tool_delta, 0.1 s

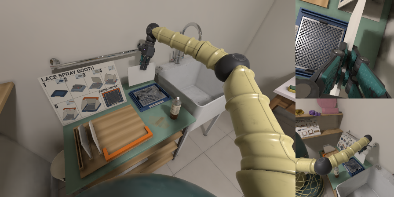R -35 390 751, -30 94 -18, -50 0 87, 4. Base. Camera 600, 0 68 73, 100 0 0

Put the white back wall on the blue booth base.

R481509526499499499496 B500500500
